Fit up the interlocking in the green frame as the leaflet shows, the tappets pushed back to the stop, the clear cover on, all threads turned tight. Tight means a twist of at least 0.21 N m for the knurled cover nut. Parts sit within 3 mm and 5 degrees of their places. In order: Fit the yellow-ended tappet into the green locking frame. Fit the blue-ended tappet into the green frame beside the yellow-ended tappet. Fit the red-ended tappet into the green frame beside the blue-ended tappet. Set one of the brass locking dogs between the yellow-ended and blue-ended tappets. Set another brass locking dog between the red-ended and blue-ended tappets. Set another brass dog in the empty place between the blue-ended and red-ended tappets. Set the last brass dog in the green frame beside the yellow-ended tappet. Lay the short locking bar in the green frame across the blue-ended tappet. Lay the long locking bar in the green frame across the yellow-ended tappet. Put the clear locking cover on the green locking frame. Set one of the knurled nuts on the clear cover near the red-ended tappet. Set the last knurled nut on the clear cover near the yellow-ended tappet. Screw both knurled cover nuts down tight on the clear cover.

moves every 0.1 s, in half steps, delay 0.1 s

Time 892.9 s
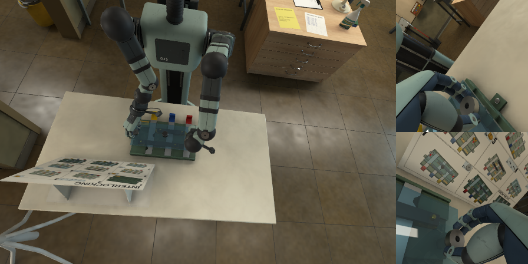C565 R453715341500600500447500415025t512520605i520558605m505559605r491536547e453603377 L523715338500600500495500400026t513479604i520442605m505440605r492464547e530619362

R498500500500416500500t500496500r500499504e434482512 L498498502500416500500i500494500r500502505
R498496500498422500500m500502500r500499504 L498498504500424500500r500502506
R498496502500424498500r500499505 L500498504500426500500i500499500m500501500r500501505
R496498502500422498500 L498498502500426500500i500501500r500500504
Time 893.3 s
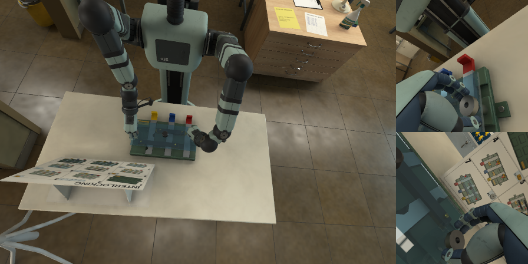C565 R453715341499600500512500401034t513516605i520563605m506563605r491535551e429600378 L524715338500600501559500420036t513484604i520436605m505436605r492466552e553616362

R496498500500422500500r500499503 L498498502500424500500
R498498502500414500500r500500502 L500498502498416500500
R500498502500400500500 L502498504498402502500i500501500
R500498502498388498500 L502498504500390502500
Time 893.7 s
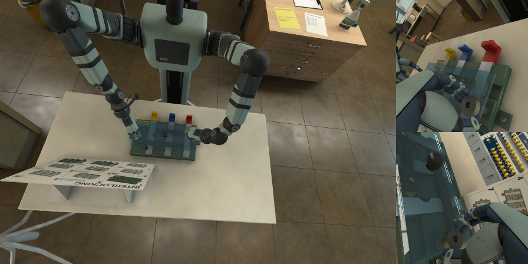C565 R453715341499600501559501419035t513516605i520563605m506563605r491534555e413604380 L523715338501600500591499459035t513484604i520437605m505437605r492466555e562613366

R500498502498382498500 L500500502500384500500
R498500502500380500500 L500500500500382500500
R498500502500382500500 L500498500500384500500
R500500504502390500500 L500498500500390500500e472478507
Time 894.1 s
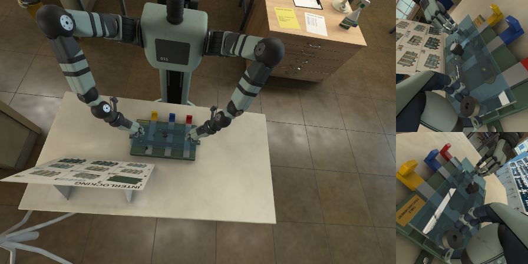C565 R453715341500600500599500489035t513516605i520563605m506563605r491534555e410610377 L523715338500600501592500540034t513484604i520437605m505437605r492466555e572608373

R502498504502404500500 L498498500500404500500e454480495
R502498504500418500500 L498496500498418500500
R500500504500424500500 L500498502498424500500
R498500504500426500500 L498498502500426500500
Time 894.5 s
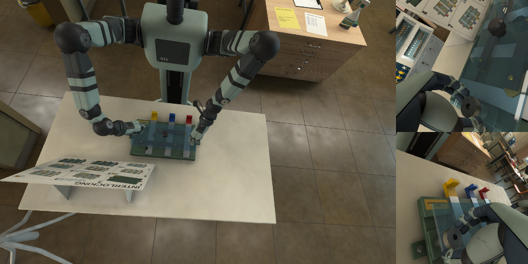C565 R453715340500600500577500563035t513516605i520563605m506563605r491534555e426615367 L523715338500600500537500593034t513484604i520438605m505437605r492466555e556601373

R498500504500428500500 L496498502500426500500
R500500504500426500500t500502500i500498500m500498500 L498500502500424500500t500499500i500502500m500502500e392508499
R502500504500414500500t500506500i500495500m500495500 L500500502500412500500t500496500i500505500m500505500e424522490
R504500502500404500500m500495500 L502498500500400500500i500505500
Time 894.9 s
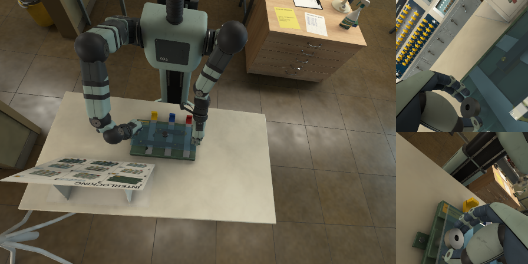C565 R452715341500600500533500595033t513516605i520562605m506562605r491534555e442618365 L523715338500600501484499599033t513484604i520438605m505438605r492466555e533602373

R506500502500430502500t500505500i500495500m500495500 L504498500500426500500t500496500i500505500m500505500
R502498504500470502500t500503499i500498499m500498499 Lt500499500i500501500m500501500
Rt501513497i499494499m500494498r500500498 L500500502500492500500t501491498i499504499m500504499r500500499
Rt502521493i499490497m499491496 Lt502480495i499508498m499508497r500500497
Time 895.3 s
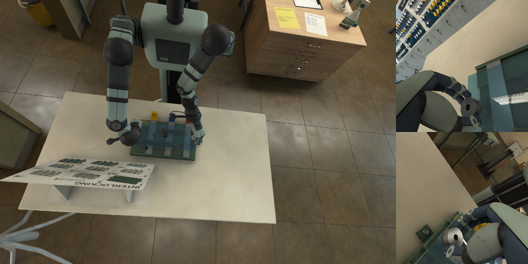C565 R453715341500600500493500600025t513521605i520558605m506558605r491534555e454619366 L523715338499600500446499584026t512482604i520443605m505443605r492466555e526603374

Rt502522492i499490497r500500498 Lt502479494i499509497m499509496
R500498502500504500500t503525491i498487496m499489496r500500498 L500498502500504500500t503476492i499510497m499510496
R498498502500536500500t503527489i498485495m500488495r500500498 L500498502500536500500t504473490i498511496m500510495r500500498
R496498502500576500500t503529488i498484495m500487495r500500498 L500498500500576500500t505472489i498512496m500511495r500500498
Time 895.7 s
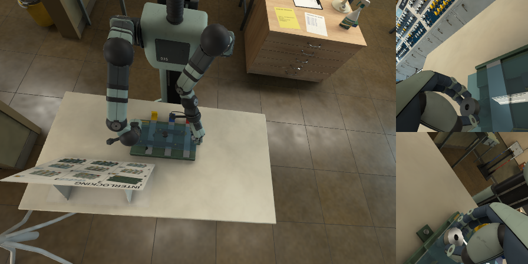C565 R453715341500600500496500600020t513523604i520557605m504555604r491534553e450619365 L523715338500600501448499586022t511479604i520445605m504445604r492466552e528603374

R496498502500592500500t504528488m500488495r500500498 L500498500498592500500t504473490r500500498e566480504
R496498502500586500500t505527489i498486496r500500498 L500496500498586500500r500500498e564480510
R498498502498578500500t507525490i498487496m500489496r500500498 L498496500498578500500m500510496r500500498
R498496502500576500500t507521493i498489497m500491497r500501498 L500496500498576500500t502477492i499511497m500509497r500500498
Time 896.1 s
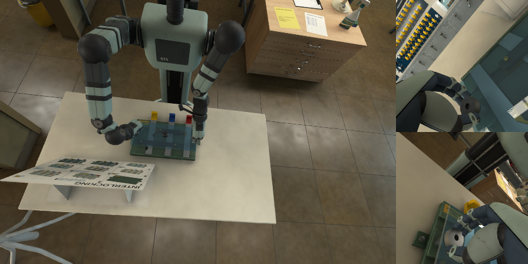C565 R453715341500600500548500588020t509524604i520556605m505556604r491534551e434617365 L523715338501600501500499600021t513478604i520445605m505445604r492466550e538600375

R498498502500576500500t507518494i498490497m500492497r500501498 L500496500498576502500t502479493i499510497m500508497r500499498
R498498502500576500500t506516495i498491498m500493498r500501498 L500496500498576502500t501480493m500507497
R498498502500584500500t505514496i498492498m500494498e435484532 L498498500500582502500t500483495i498509498m500506498
R498498502500600500500r500501499 L498498500500598500500t499484495i498508497m500505498r500499499
